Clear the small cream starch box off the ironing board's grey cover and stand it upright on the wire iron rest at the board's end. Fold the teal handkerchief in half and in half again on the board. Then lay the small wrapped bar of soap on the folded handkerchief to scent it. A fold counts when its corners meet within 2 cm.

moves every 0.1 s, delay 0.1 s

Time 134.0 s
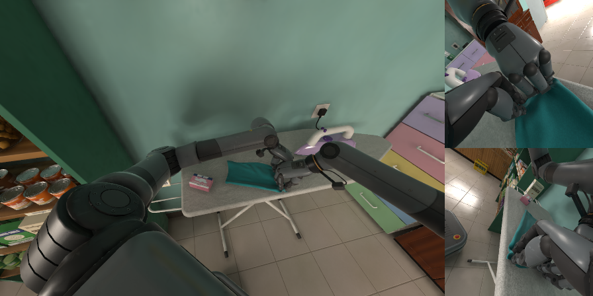C543 R560630334495600502403495522000t515535625i524549625m506549626r487548621e612567248 L560630354500600500402500522000t517464624i524448625m506449626r487452621e454592332

Li499508498m500506498
R499503500 L497504502
R496498501 L495500502
R493491501 L492493503
R488480502i499494498 L487482504
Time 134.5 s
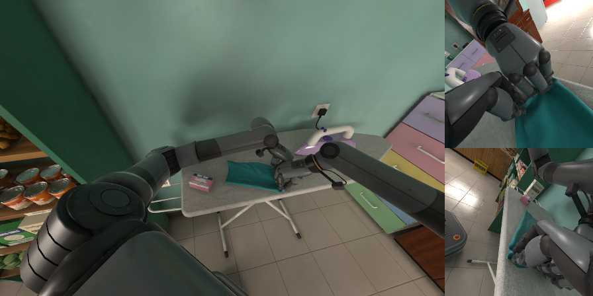C543 R559629333495600502403495522000t515535625i524549624m506549626r487548621e612567248 L559630353499600500402499522000t517464624i524448625m506449626r487452621e453592332

R483472503 L483473504
R476470504 L478471504
R471473505t502515496e493487514 L474473506
R468477507e491486516 L470476508
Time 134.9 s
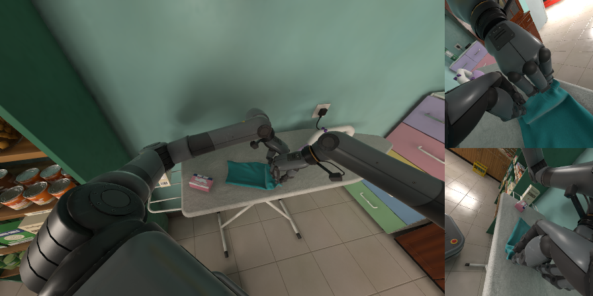C543 R554621334495600501403495522000t516535625i524549624m506549626r487548621e611563250 L554622355499600500402499521000t517464624i524448625m506450626r487452621e448588333

R466481508 L468480508
R464486508 L465487508
R462493508 L463494508
R462504508 L464505508
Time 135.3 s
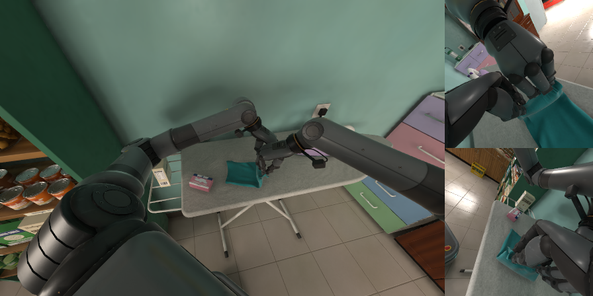C543 R538610338495600501403495522000t516535625i524549624m506549626r487548621e606558258 L539612358499600500402500521000t517464624i524449625m506450626r487452621e437584332

R463512508e480502520 L466513507
R465519508 L468520507
R467522507 L471524507
R471524506 L476526505
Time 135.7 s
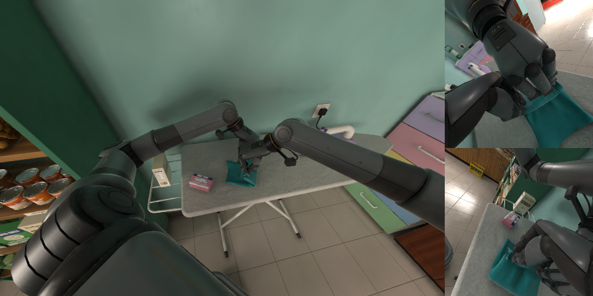C543 R522615342495600501403495522000t516535625i524549624m506549626r487548621e598560266 L524616361499600500402500521000t517464624i524449625m506450626r487452621e425584327

R476524505 L481526504
R484520503 L487520503
R490514502 L492514502
R496507501 L496507501
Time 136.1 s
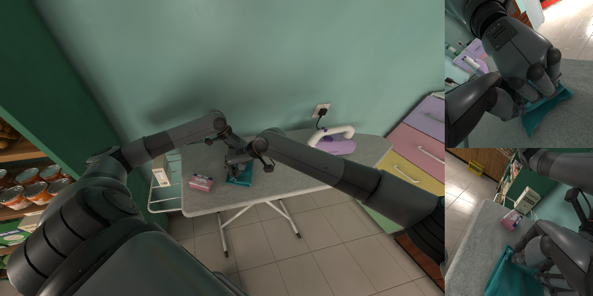C543 R511624344495600501403495522000t516535625i524549624m506549626r487548621e591565271 L515627363499600499402500522000t517464624i524449625m506450626r487452621e419585323

R499502499500500500500
hold
hold
hold
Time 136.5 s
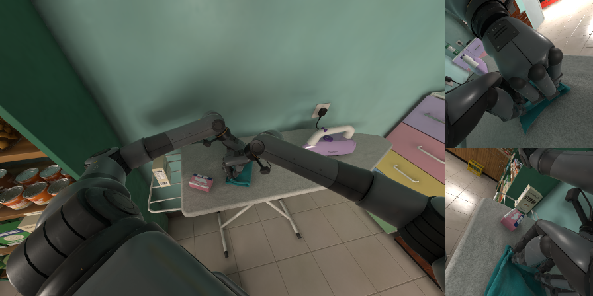C543 R510626344495600501403495522000t516535625i524549624m506549626r487548621e589566271 L514628364499600499402499522000t517464624i524449625m506450626r487452621e418586322

hold
R502500500 L498498500
R504500499 L496496500
hold
hold
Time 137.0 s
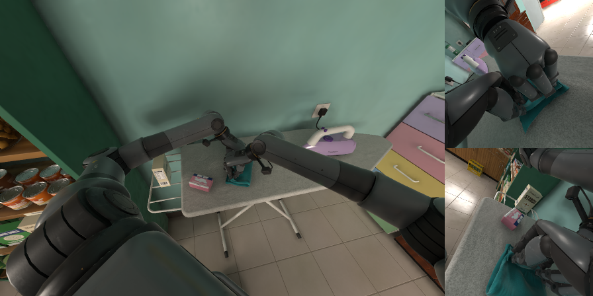C543 R511626344495600501403495522000t516535625i524549624m506549626r487548621e590566271 L513628363499600499402499522000t517464624i524449625m506450626r487452621e418585322

R500500500
hold
Rt502514496m500497498 Li499507498m500505497
R499500500t501500500i501509502m500511502r499513504 L499499501t501496498i500499500m500498499r499494501e498496501
R498500500t501472501i503537504m500538503r497535505 L498499501t500508499i501485502m500488500r499484501
R497500500t501454497i505549501m500549501r495554499 L497500501t500516499i502479500m500480500r498473502
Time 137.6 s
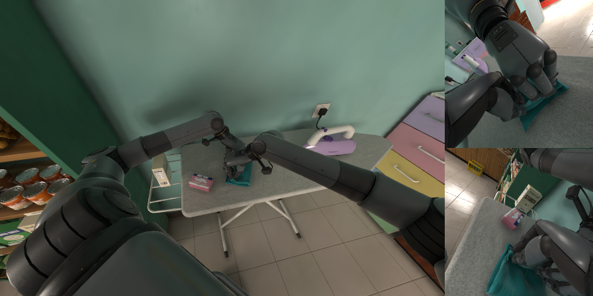C543 R511626344495600501403495522002t516535625i524552625m506554627r487555624e590566271 L513627364499600499402499522000t517464624i524448625m506448626r487449622e417584322

R496500501t501456496i505547497m500544497 L496500500t500517500m500477500r498482499
R493500502 L493500501i501488498m500486499r499492498
R491500502i501513496m500511497r499509497e493496505 L490500502r500496498
R487500502 L487500503
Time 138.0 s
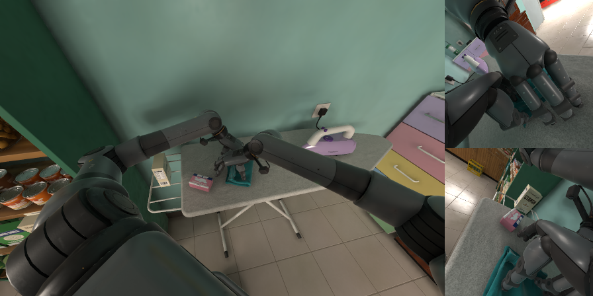C543 R508626345495600501403495522096t517489622i529602625m506604626r482604622e588566272 L510627364499600499402499522037t517480624i526427625m506426625r485428621e416583322

R485499503 L485499503i500499500
R484497504r500501500 L484497503
R483495504 L484495504
R485491503 L485492503
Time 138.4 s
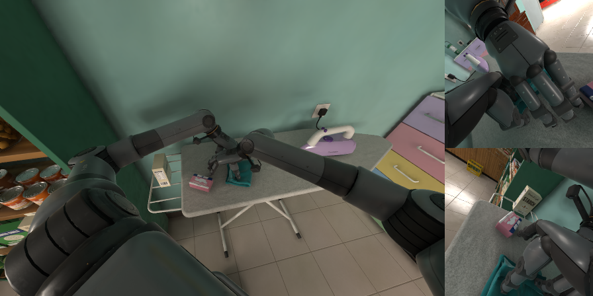C543 R502626346495600501403495522096t517487622i529602625m506607625r482607621e584565274 L504627366499600499402499522040t517481624i526425625m506425625r485425621e413582320

R488488502 L488488502
R491484501 L491484502
R494481501 L494481501
R496481500 L497480501500499500500
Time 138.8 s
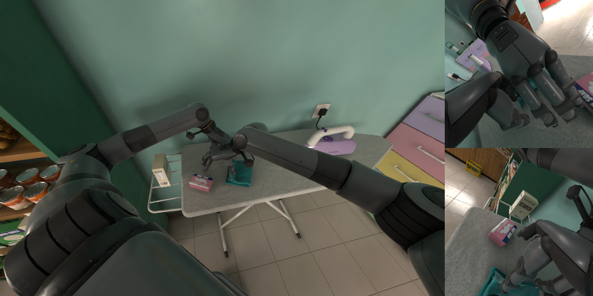C543 R497621347495600501403495522096t517487622i529602625m506607625r482607621e581563277 L499622367499600499402499522040t517481624i526425625m506425625r485425621e410578318

R494483498500501499500 L498479504500498500500
R486486492500503498500e498484503 L497476513501494500500
R476490486499504498500 L495474523500490500500
R470495482499504498500 L493476530500488500500
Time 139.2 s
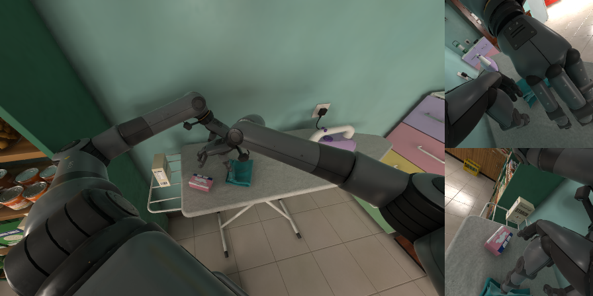C543 R492613345497600501403497525096t517487622i529602625m506607625r482607621e580558278 L498611371499600500401499515040t517481624i526425625m506425625r485425621e408574319

R470500482499503498500 L494481533500488500500
R477503485500502498500 L495488527500491500500
R485502490500502499500 L497492519500494500500
R493500495 L499496510
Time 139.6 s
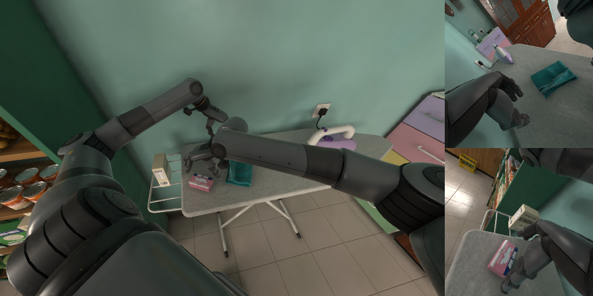C543 R481613338500600500404500529096t517487622i529602625m506607625r482607621e576554279 L495604383500600499400500500040t517481624i526425625m506425625r485425621e412572323

R497500498
hold
hold
R504500501t500503501i500499500m500498500r500497500
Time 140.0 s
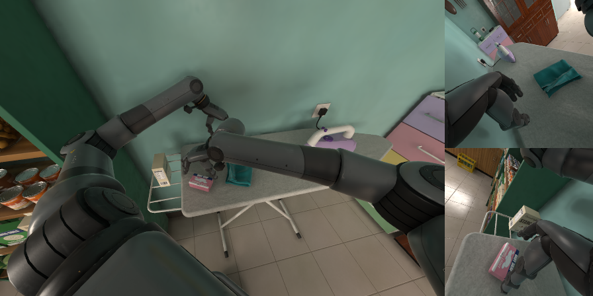C543 R480613338500600500405500530096t517487622i529602625m506607625r482607621e575554280 L495603385499600499400499498040t517481624i526425625m506425625r485425621e412572324

R508500502t500508502i499494500m500492500r501491500
R514500503500499500500t500512502i499490500m500488500r501488500
R518501504500498500500t500511501m500488500r501488500
R521501505500498500500t500512500i499493499m500488500r501488500
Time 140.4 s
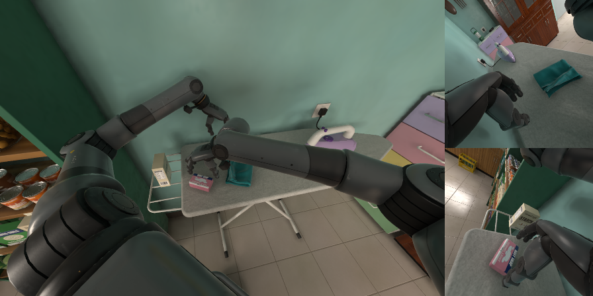C543 R483613338500600500404500529086t517494624i528594626m506599625r483598621e577554279 L495603385499600500400499498040t517481624i526425625m506425625r485425621e412572323

R524501505500498499500t500510500i499491500m500488500r501488500e513500494
R526501506500498500500t500510500i499490500m500488500r501488500e512499495
R525502506500498500500t500511500i499490500m500488500r501488500
R525502506500498500500t500510500i500495500m500495500r500495500
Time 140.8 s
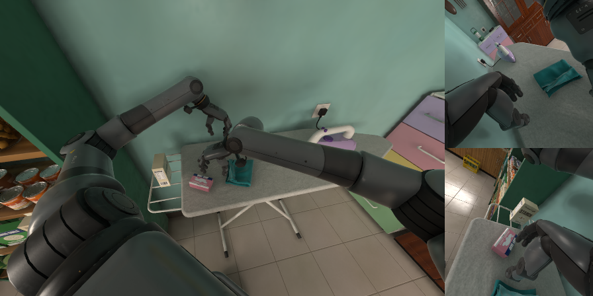C543 R494614341500600500403500526056t517509624i527582625m506582625r484581621e582555277 L495603385499600500400499498040t517481624i526425625m506425625r485425621e412571323

R525502506500498500500t500508500i500495500m500495500r500495500 L500499500
R525503506500498500500t500502499i500495499
R525505505499498499500t500511498i499489498m500493499r500498500
R522510503t499500500i500498500m500499500
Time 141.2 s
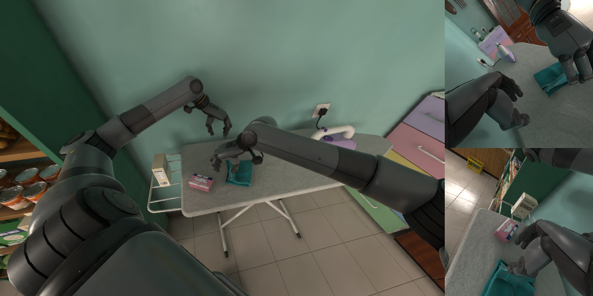C543 R505615343500600500403500523041t517518624i526574625m506576625r485575621e587557274 L495603385499600500400499499040t517481624i526425625m506425625r485425621e412572323

R520514502t500509499i500496499m500497499
R516516501500500500500t500497501i500505501m500502501
R511516500m500501500
R507513499
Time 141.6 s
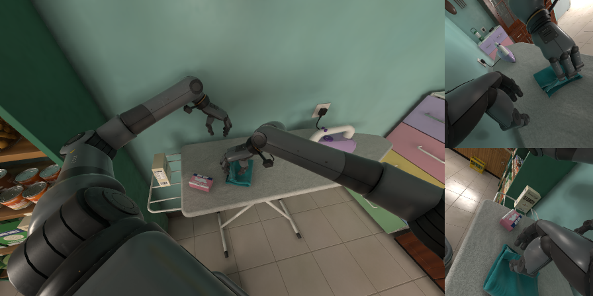C543 R513621344500600500402500522034t517522623i526572624m506574625r485575621e590560272 L495603385499600500400499498040t517481624i526425625m506425625r485425621e412572323

R504510499i500501500
R503508499
R502506499
hold
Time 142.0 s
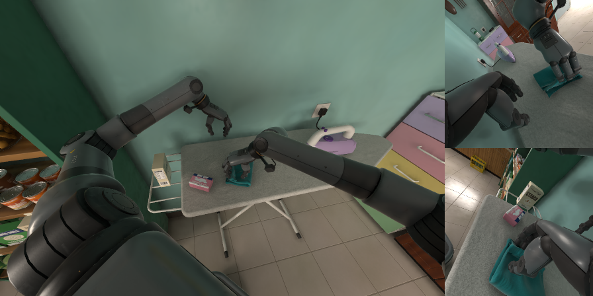C543 R515625344500600500402500522038t517520624i526574625m506574624r485575621e591563271 L495603385499600500400499498040t517481624i526425625m506425625r485425621e412572323

hold
R500500500
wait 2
R496500503e496496503
R491500505
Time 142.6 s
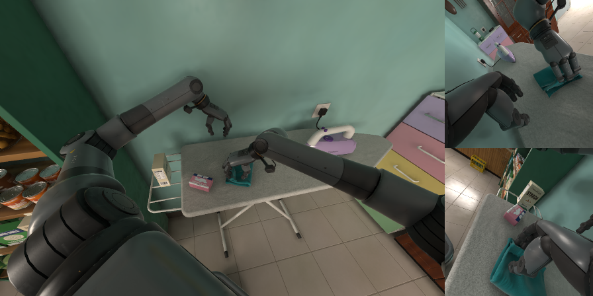C543 R515626344500600500402500522038t517520624i526574625m506574624r485575621e591563271 L495603385499600500400499498040t517481624i526425625m506425625r485425621e412572323

R490501505500500498500
R493504503499500496500
R497504501499500495500
R500504500500500496500
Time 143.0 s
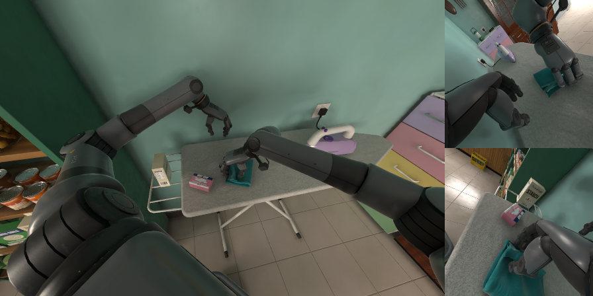C543 R512627346504600499403504522038t517520624i526574625m506574624r485575621e587562274 L495603385499600500400499499040t517481624i526425625m506425625r485425621e413572323

R504503499
R505502499500500500500
R505502499500500501500
R504502499500500502500
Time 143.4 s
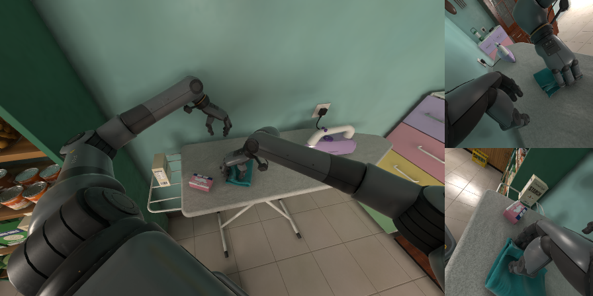C543 R513628346506600499403506522039t517520624i526574625m506574624r485575621e586562274 L495603385499600500400499499040t517481624i526425625m506425625r485425621e412572324

R502502499
R501502500
hold
hold
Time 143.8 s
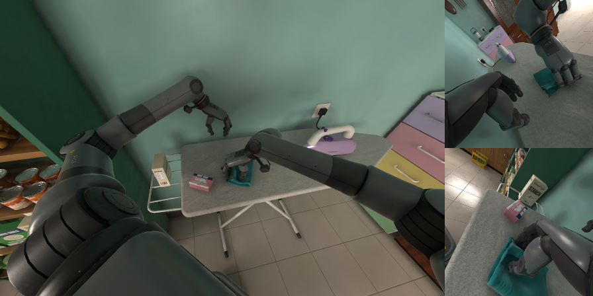C543 R514629345505600499403505522039t517520624i526575625m506574624r485575621e587563273 L495603385499600500400499498040t517481624i526425625m506425625r485425621e412572324

hold
R502501499t500495500i500505500m500506501r500504500
R503501499500500501500t500489500i501512500m500513500r499510500
R503501499t500484500i502519499m500520500r499515500
R502501499t500484499i502518499m500524498r499516500
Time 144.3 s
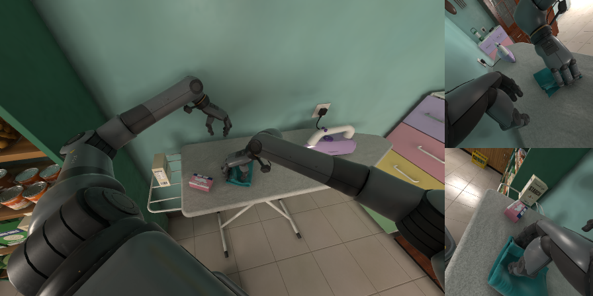C543 R515629345504600499403504522048t517515624i527580625m506579625r485579621e588563273 L495603385499600500400499499040t517481624i526425625m506425625r485425621e412572324

R502501499500500501500i501509499m500521498
R502500499i500502500m500514498
R502499500t500498500m500502500r500501500
R503499500m500492502
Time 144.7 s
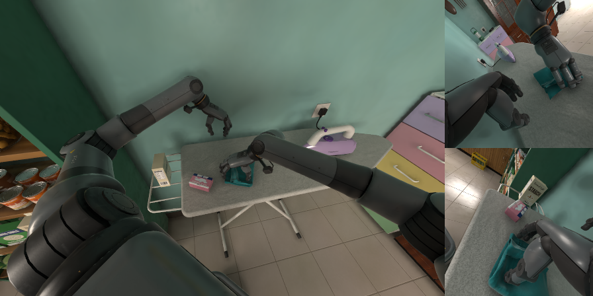C543 R516629345503600499403503522083t517500623i528595624m506604623r483595621e589564272 L495603385499600500400499498040t517481624i526425625m506425625r485425621e412572323

R503500499m500490502
R503500499501500501500
R503500499
R503500499
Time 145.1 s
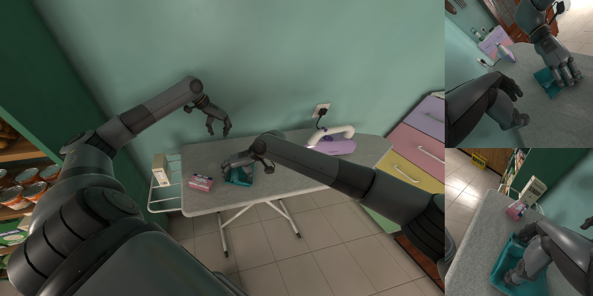C543 R517629345502600500403502522080t517499623i528595624m506596624r483595621e590564271 L495603385499600500400499498040t517481624i526425625m506425625r485425621e412572323

R502500499m500499500
R502500499
R503500499
R503500499
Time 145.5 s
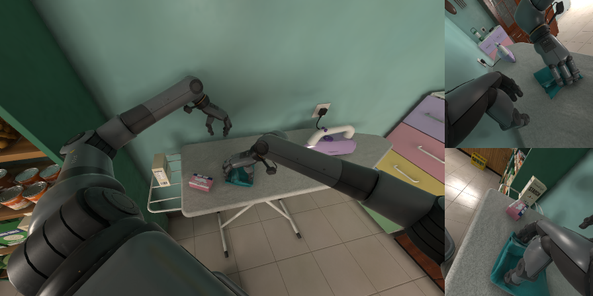C543 R518629344502600500402502522079t517499623i528595624m506595625r483595621e591564271 L495603385499600500400499498040t517481624i526425625m506425625r485425621e412572323

hold
hold
hold
Rt500495500i500504500m500504500r500505500
R499501500t500490499i501506501m500510500r499508500
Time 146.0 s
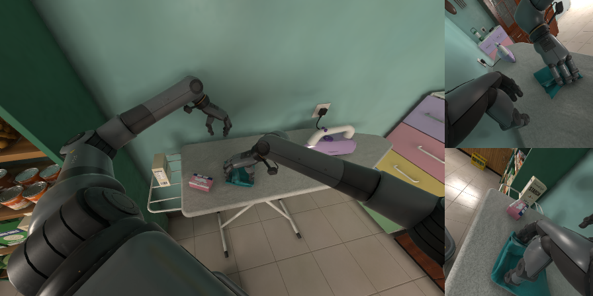C543 R518629344502600500402502522079t517499623i528595624m506595625r483595621e591564270 L495603385499600500400499499040t517481624i526425625m506425625r485425621e412572323

Rt500489498i501507500m500512500r499511500
R499500500i501506499m500508500
R499500501t500496499i501505498
R498500501500500501500
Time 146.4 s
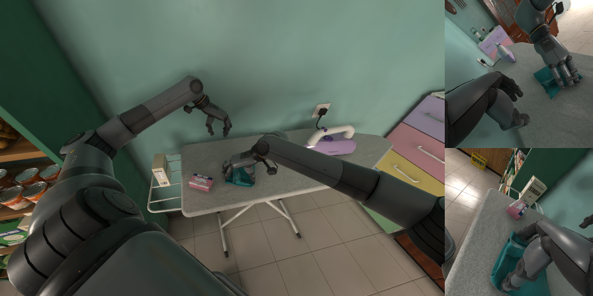C543 R518630344502600500402502522096t517488622i529602625m506607625r482606621e591564271 L495603385499600500400499499040t517481624i526425625m506425625r485425621e412572324

hold
Ri500503499
R499500500
hold
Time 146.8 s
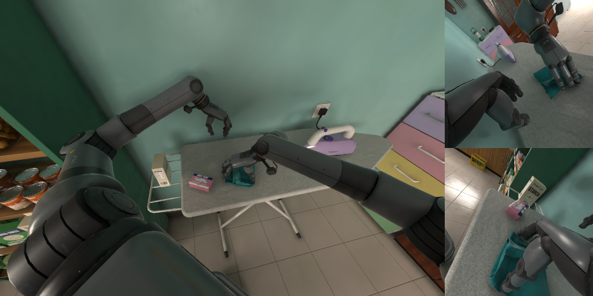C543 R517630345501600500402501522096t517487622i529604624m506607625r482607621e591565271 L495603385499600500400499498040t517481624i526425625m506425625r485425621e412572323

R499500500
hold
hold
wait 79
R500495499 L501505494501502501500
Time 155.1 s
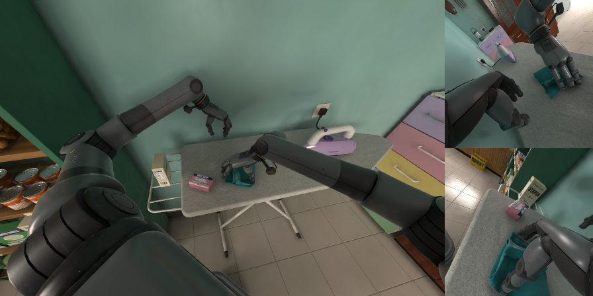C543 R517630345501600500402501522096t517487622i529606623m506607625r482607621e590565271 L495603385499600500400499498040t517481624i526425625m506425625r485425621e412572323

R500489499 L502512488502504501500
R501482499500500498500 L502519482502508501500
R504479499499500497500e502483501 L503525477503510501500
R513484497499500496500 L503529475504511501500
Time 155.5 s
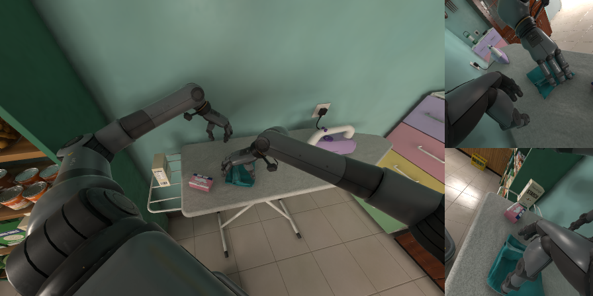C543 R517625344502600500402502522096t517487622i529606623m506607625r482607621e591562271 L495608380498600502400498505040t517481624i526425625m506425625r485425621e411573322

R521492493499500496500 L503530476503511501500
R526498492499500496500 L502528483502508501500
R526500493499500496500 L502525490502505501500
R522501494499500497500 L501519496
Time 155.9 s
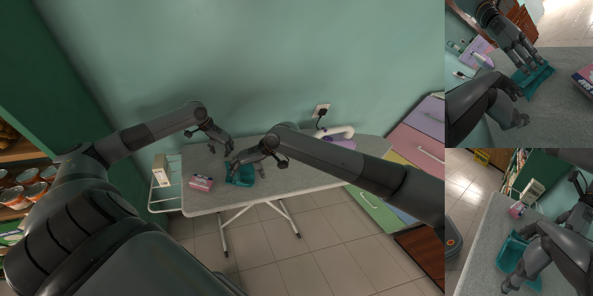C543 R527621342509600498403509522096t517487622i529606623m506607625r482607621e595558269 L497622371497600507402496520040t517481624i526425625m506425625r485425621e408577318

R516501495499500497500 L499513499
R509500497 L499506500
hold
hold
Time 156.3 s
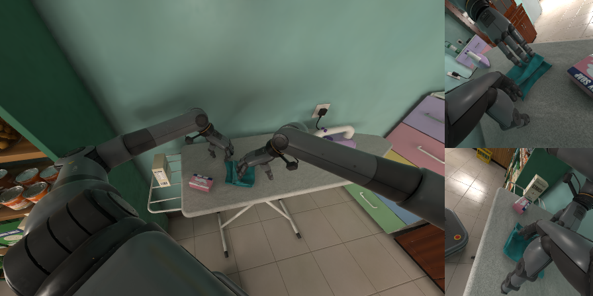C543 R533622340512599497403512522096t517487622i529606623m506607625r482607621e599557266 L497627370497600508402495521040t517481624i526425625m506425625r485425621e408579317

hold
L500500500
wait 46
L499503501
L498507502
L499508501
L499506500
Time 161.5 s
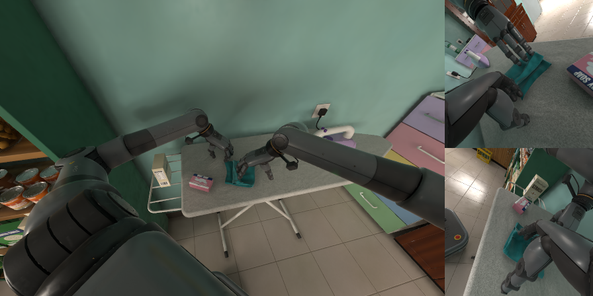C543 R533622340512599497403512522096t517487622i529606623m506607625r482607621e599557266 L496628371497600508402495521040t517481624i526425625m506425625r485425621e408580317

L500504500
hold
L502501500
L504501501
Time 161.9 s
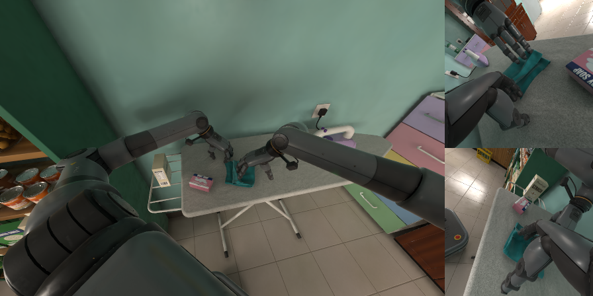C543 R533622340512599497403512522096t517487622i529606623m506607625r482607621e599557266 L496630371497600508402496521040t517481624i526426624m506425625r485425621e409580317

L506501501
L506500501i500498501
L506500501i500497501
L506500501
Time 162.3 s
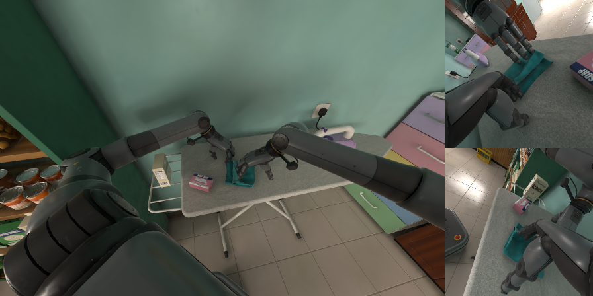C543 R533622340512599497403512522096t517487622i529606623m506607625r482607621e599557266 L498630371497600508402495521039t517481624i526427624m506425625r485425621e410581318

L504498501
L502495500i500497500
L502488499i500499500
L505483497i500501500
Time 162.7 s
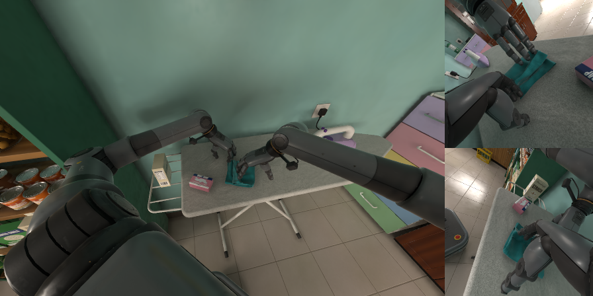C543 R533622340512599497403512522096t517487622i529606623m506607625r482607621e599557266 L500629371497600507402495521040t517481624i526424625m506425625r485425621e411581318

L511484494498500500500
L518488491496500501500
L524494489496500501500
L526499489497500500500
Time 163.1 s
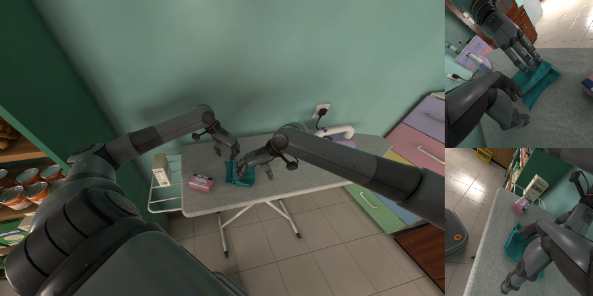C543 R533622340512599497403512522096t517487622i529606623m506607625r482607621e599557266 L504623369496600505402495521040t517481624i526425625m506425625r485425621e413580321

L521502492498500500500
L515503495498500500500
L508502497
hold
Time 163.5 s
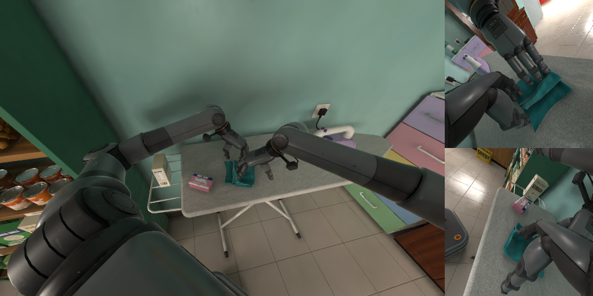C543 R533622340512599497403512522096t517487622i529606623m506607625r482607621e599557266 L513623365496600501402496522040t517481624i526425625m506425625r485425621e419583324

hold
hold
hold
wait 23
L491498503501500500500e493493499
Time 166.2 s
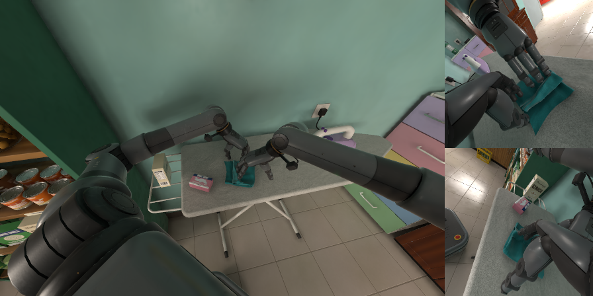C543 R533622340512599497403512522096t517487622i529606623m506607625r482607621e599557266 L514623365496600501402496522040t517481624i526425625m506425625r485425621e420583324

L481497506502500500500
L472498508503500499500
L468500510504500499500
L470505510503500499500
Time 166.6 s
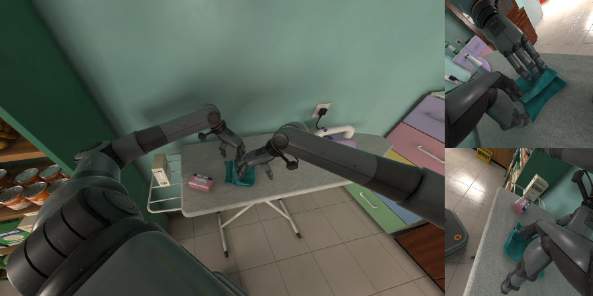C543 R533621340512599497403512522096t517487622i529606623m506607625r482607621e599557266 L507622367496600504402496521040t517481624i526425625m506425625r485425621e414580322

L477510508502500500500
L487514505
L494513503501500500500
L497511501
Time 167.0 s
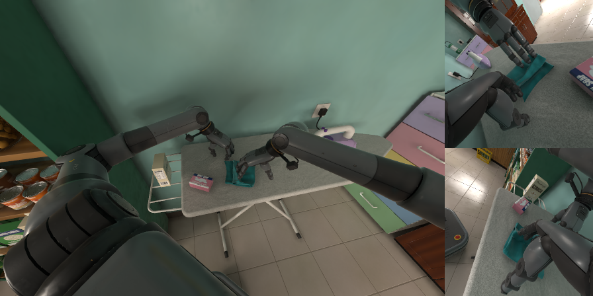C543 R533621340512599497403512522096t517487622i529606623m506607625r482607621e599557266 L497626371497600507402496521040t517481624i526425625m506425625r485425621e409578318

L499508500
L501505499
hold
L502502501
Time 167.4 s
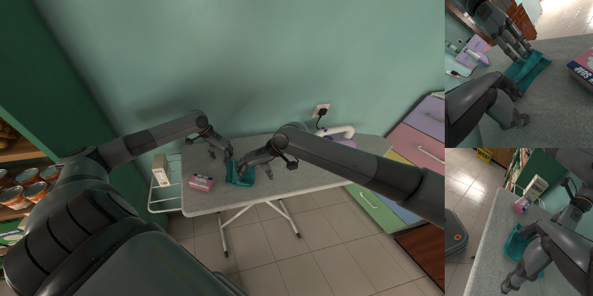C543 R533621340512599497403512522096t517487622i529606623m506607625r482607621e599557266 L496630371498600507402496521039t517481624i526426625m506425625r485425621e409580317

L504502503i500499500
L505501504
L506501505i500498500
L507501505i500497500
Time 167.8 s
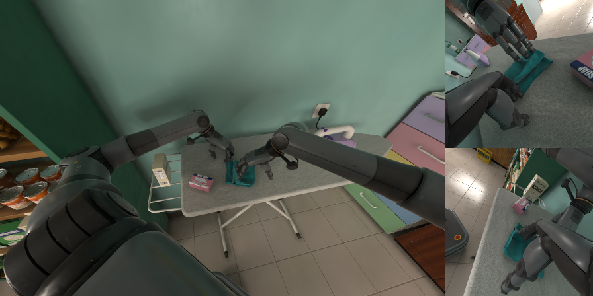C543 R533621340512599497403512522096t517487622i529606623m506607625r482607621e599557266 L498630372498600507402496522039t517481624i526427625m506425625r485425621e410580318

L507501505
L506501504i500497500
L505501504
hold
